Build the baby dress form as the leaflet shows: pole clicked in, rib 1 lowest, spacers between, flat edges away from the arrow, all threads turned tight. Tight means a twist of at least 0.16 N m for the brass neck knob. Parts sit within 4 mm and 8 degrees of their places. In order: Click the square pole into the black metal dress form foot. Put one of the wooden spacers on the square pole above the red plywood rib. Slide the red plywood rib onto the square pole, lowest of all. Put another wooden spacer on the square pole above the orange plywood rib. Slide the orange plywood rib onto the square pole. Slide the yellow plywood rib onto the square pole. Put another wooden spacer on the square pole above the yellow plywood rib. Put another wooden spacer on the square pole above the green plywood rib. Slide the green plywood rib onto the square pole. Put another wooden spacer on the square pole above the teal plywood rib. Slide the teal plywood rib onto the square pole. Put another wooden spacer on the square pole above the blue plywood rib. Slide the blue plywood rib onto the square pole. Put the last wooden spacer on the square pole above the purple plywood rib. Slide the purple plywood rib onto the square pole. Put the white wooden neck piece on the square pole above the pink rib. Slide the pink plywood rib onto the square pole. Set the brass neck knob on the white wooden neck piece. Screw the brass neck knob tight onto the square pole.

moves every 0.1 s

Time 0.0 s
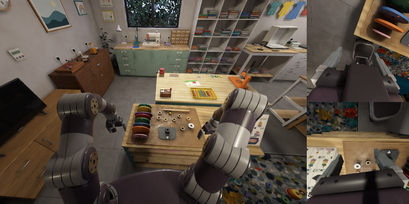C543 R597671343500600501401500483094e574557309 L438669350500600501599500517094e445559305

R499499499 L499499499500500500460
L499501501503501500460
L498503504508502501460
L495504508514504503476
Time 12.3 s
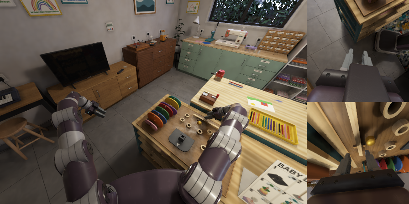C544 R619675391456583535437499422045e604602321 L409658374554584509517499401030e416589311

hold
hold
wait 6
R502502498
hold
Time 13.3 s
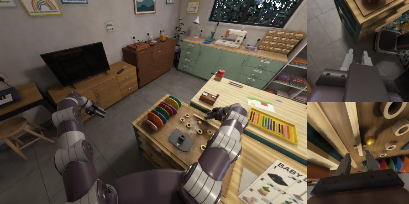C544 R619675391456583536437500423045e604601321 L409658374554584509517499401030e416589311

hold
hold
R499509498 L503491496
R497517497500501499500 L502481497
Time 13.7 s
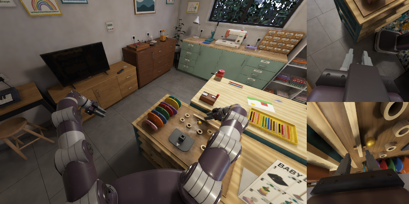C544 R618677391456583536436500423045e604602321 L409655374554584509517499401030e417589311

R496525496 L502476497
R497526496 L502478497
R499524497 L503486496
R501515499500501500500
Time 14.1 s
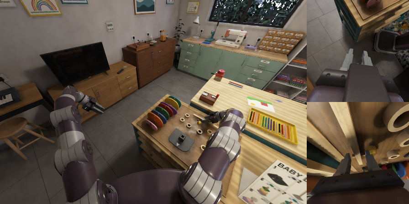C544 R617687390457583536436500423045e604606322 L408648375554584509517499401030e417587311

R501508499 L504500495
R501503499500500500460
R501501499500500500460
R501501499500500500460
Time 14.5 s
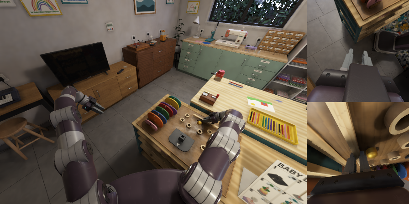C544 R617688390458583536435500424015e604607322 L408648375554584509517499401030e417587311

hold
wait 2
R501499500
R501490500
R501477499
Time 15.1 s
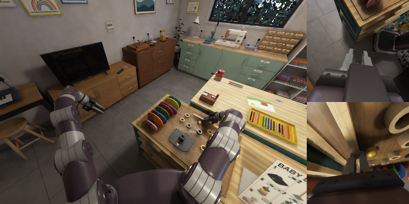C544 R617686390458583536435500424015e604606322 L408648375554584509517499401030e416587311

R501461499
R500452499500499500500
R498457499503494499500
R495468499506489498500
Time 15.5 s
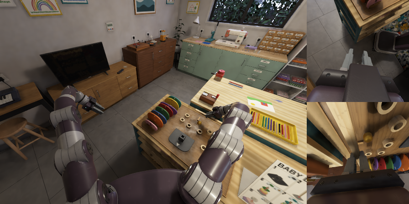C544 R617671390458583537436501423015e602593320 L408648375554584509517499401030e417587311

R492480499510484497500
R489489499513480496500
R488493499515479496500
R487493498515479496500
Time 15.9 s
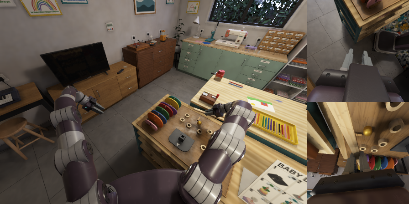C544 R612662390452579539461520410015e601589319 L408648375554584509517499401030e417587311

R487493498515479495500
R486493498515479495500
R486494498515479495500
R485493497516479495500
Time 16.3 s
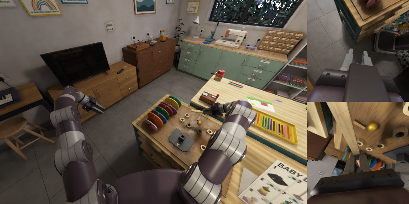C544 R606659389445574540491542410015e600586318 L408648375554584509517499401030e417587311

R484493497516479495500
R484493497516480495500
R483494496516480496500
R482494496516479496500
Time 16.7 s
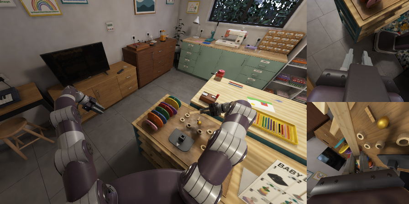C544 R599656388439568539520562424015e598584317 L408648375554584509517499401030e417587311

R481495496516479496500
R481494496516480496500
R482494495516480496500
R482494495516480496500
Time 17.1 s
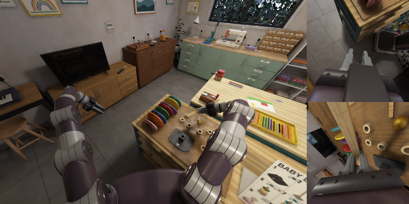C544 R590653386431564535543575449015e595583317 L408648375554584509517499401030e417587311

R481495495516480496500
R482495495515481496500
R489497497510488497500
hold
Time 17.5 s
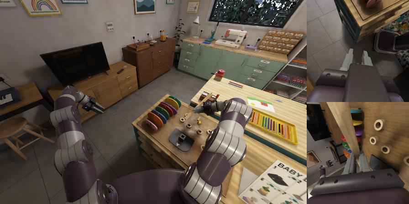C544 R583651385427561530557579478015e593582318 L408648375554584509517499401030e417587311

R501501499501499501500
hold
hold
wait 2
L504501495
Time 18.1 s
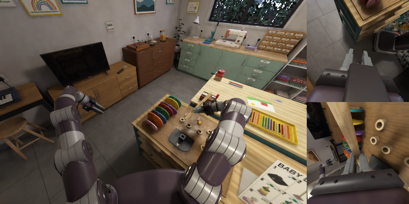C544 R583651385426560530556580479015e593582318 L408648375554584509517499401030e417587311

L505502495
hold
hold
hold
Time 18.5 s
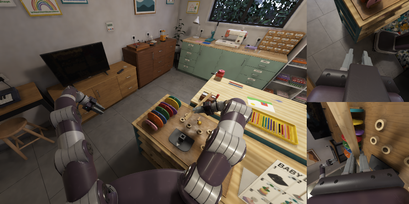C544 R583651385426560530556580479015e593582318 L408648375554584509517499401030e417587311

R493498497507492498500
R485495496514484496500
R481494495517480495500
R481495494517480496500e485502506 Le493523505
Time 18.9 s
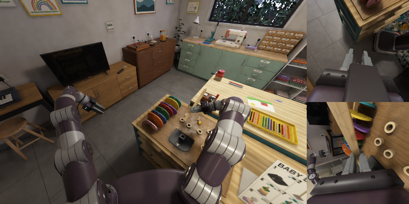C544 R577649384423559525563578507015e591581318 L408648375554584509517499401030e417587311

R481495494516480497500
R482495494517480496500
R482495494517480496500
R482495494517480497500
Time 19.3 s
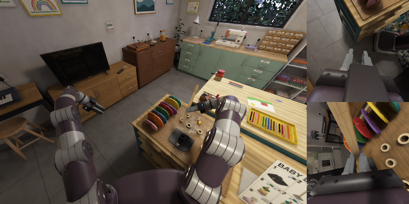C544 R568647381421559516559568543015e586580319 L408648375554584509517499401030e417587311

R483494494517480497500
R482495494517480497500
R482496494516480497500
R482496494517480497500
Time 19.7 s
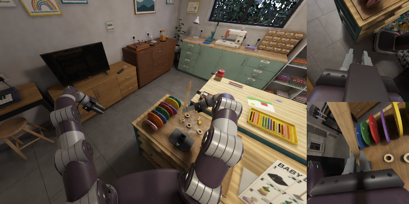C544 R560644379420559507544551574015e582578319 L408648375554584509517499401030e417587311

R483495493517480497500
R482495493517480497500
R483495494516480497500
R483496494516480497500
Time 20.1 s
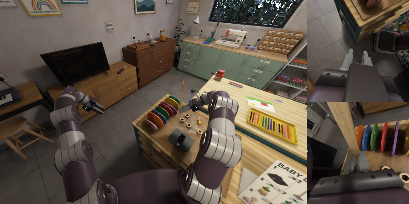C544 R553642377422562499522528593015e577576319 L408648375554584509517499401030e417587311

R483495494516480497500
R483495494517480498500
R483495494517480498500
R483496494516480498500
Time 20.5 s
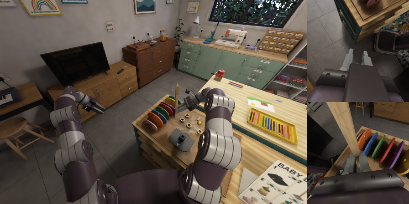C544 R545640375425566493493504600015e572573318 L408648375554584509517499401030e417587311

R483496495516480497500
R483496495516480498500
R484496495517479498500
R485496495517479498500
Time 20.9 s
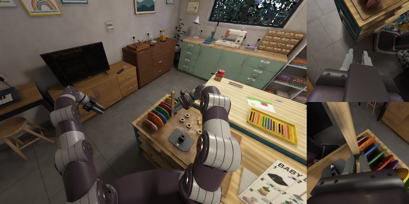C544 R537638373431571488464481591015e566570317 L408648375554584509517499401030e417587311

R485496495516480497500
R484496495516480497500
R485496496516480498500
R486496496516480498500
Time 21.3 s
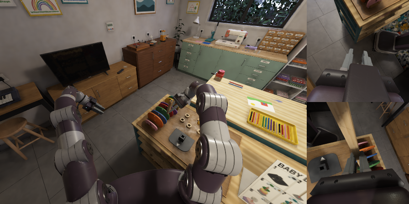C544 R530636372437576486439463570015e561567315 L408648375554584509517499401030e417587311

R489496496513484499500
R492497497509488499500
R497499497505494500500
R500500498
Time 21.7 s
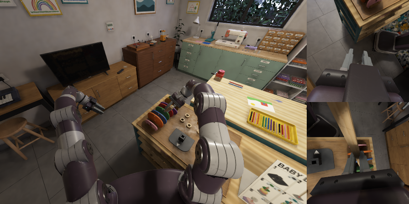C544 R527635371440579486429456555015e558565313 L408648375554584509517499401030e417587311

R501501498500500500500
hold
hold
R502500499
hold
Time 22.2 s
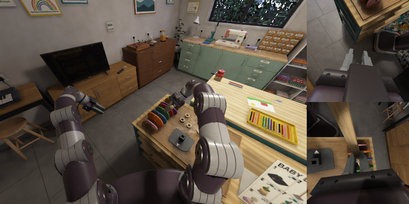C544 R527635371440579486429456555015e558565313 L408648375554584509517499401030e417587311

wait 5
R502500498
hold
hold
hold
B500500496
B501502485
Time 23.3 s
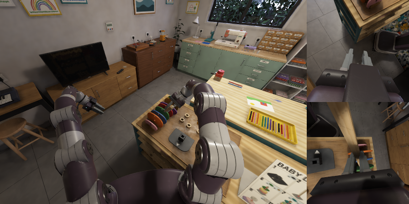C544 R527635371440579486429456556015e557565313 L408648375554584509517499401030e417587310

R502501498 B503504469
B504506454
B505507442
B506509432
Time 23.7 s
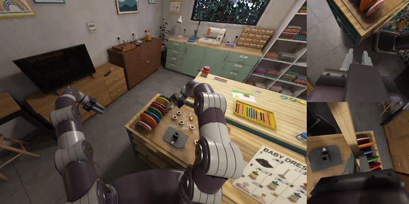C544 R527635371440579486429456556015e556565314 L408648375554584509517499401030e416587308

B507509428
B507509428
B506508432
B505507441
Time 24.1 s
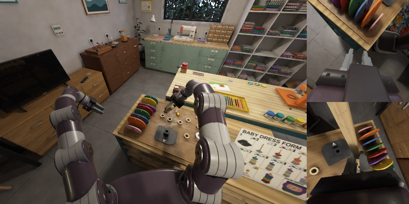C544 R527635371440579486429456556015e557565313 L409649375554584508517499401030e416587308

B504506453
B503504468
B501502484
B500502489
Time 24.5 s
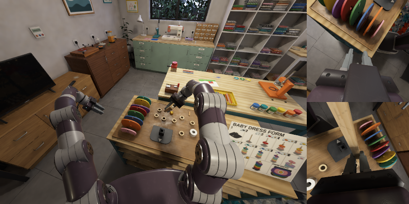C544 R527635371440579486429456556015e558565312 L408649374554584508517499401030e417587310

L504500494 B500503480
B501505464
B502508449
B502510438
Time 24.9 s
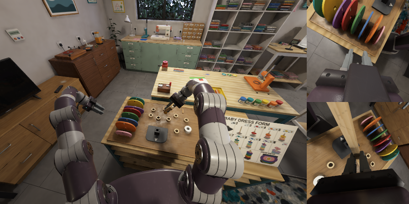C544 R527635371440579486429456556015e556565314 L408648375554584509517499401030e416586309

B502510431
B502510429
B502510430
B502510435
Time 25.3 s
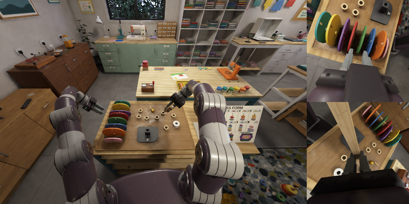C544 R526635371440579486429456556015e555565315 L408648375554584509517499401030e414586310

B501507446
B501505460
B501504475
L497502502
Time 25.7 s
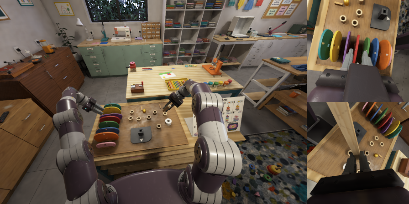C544 R523635373440579486429456556015e552566317 L405649376554584508517499401030e412592314

L498498502
L500497501501500501500
hold
hold
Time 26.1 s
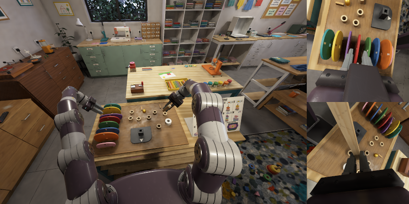C543 R523635374440579486429456556015e552566317 L404648378553584509517500401030e411594315

hold
R492501502497503501500
R483504506492507502500
R472508510488512503500
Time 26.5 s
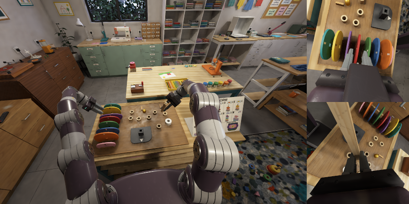C543 R518637376438577484434460563015e551568320 L404648378553584509517500401030e411594316

R464510514485516505500
R460511515484517506500
R460511515484517506500
R460511515484517506500
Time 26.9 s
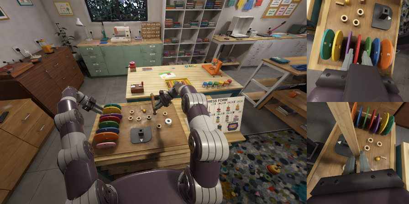C544 R504641381431570482451472583015e546575327 L404649378553584509517500401030e411594315

R460511515483518506500
R460511516483518506500
R462510516484517506500
R469508513488514506500
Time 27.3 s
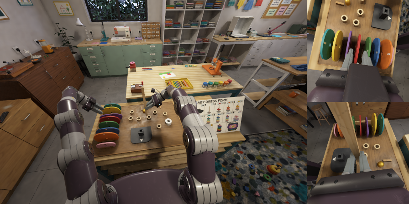C544 R485646388421559484476495597015e540585334 L404649377553584509517500401030e412593315

R478505508491511504500
R488502504
hold
R501499500500501501500
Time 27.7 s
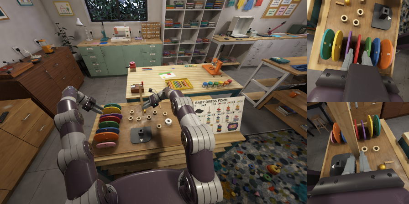C544 R480648390419556486483500599015e538588335 L404648377553584509517500401030e412593315

R502499499
hold
hold
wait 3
R500497500
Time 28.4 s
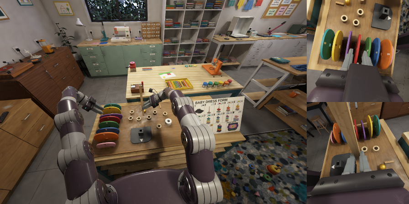C544 R481648390418556486484500599015e538588335 L404649377553584509517500401030e411593315

hold
R501498499
hold
hold
R499500488
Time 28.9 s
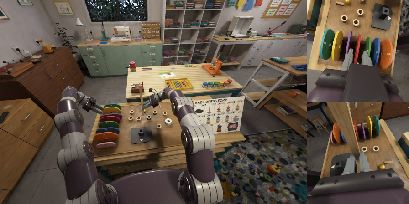C544 R481647390418556486484500599015e538588335 L404648377553584509517500401030e411593315

R497501475
R494501460
R493501449500499500500
R492503445
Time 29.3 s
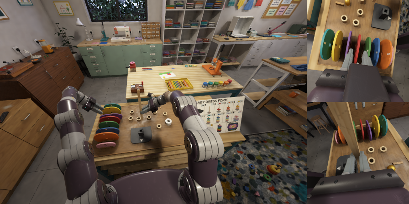C544 R478648376418556487485499599015e537578326 L404648377554584509517500401030e411594315

R492504447
R494505460
R497505476
R500503489500499500500
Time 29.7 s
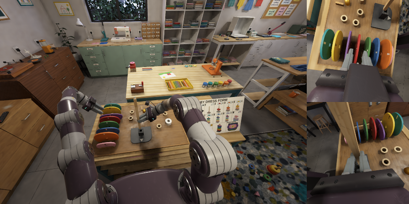C543 R476650360418556487484500599015e536572317 L404648378554584509517500401030e411594316

R501501496
hold
hold
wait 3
R501499498
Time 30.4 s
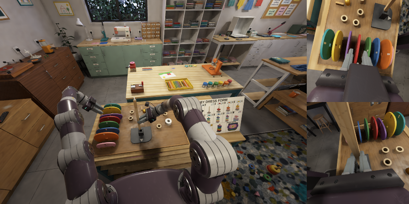C543 R476651359418556487483499599015e536572317 L404649378553584509517500401030e411594315

hold
R502500497
R503501496
R504501495
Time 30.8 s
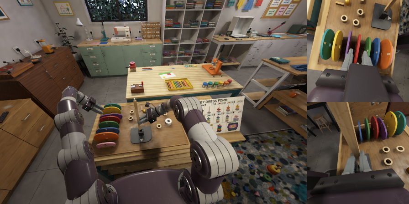C543 R477651358418556487483499599015e536572316 L404649378553584509517500401030e411594315

R504501494
R503502495
R502503497
R502504498
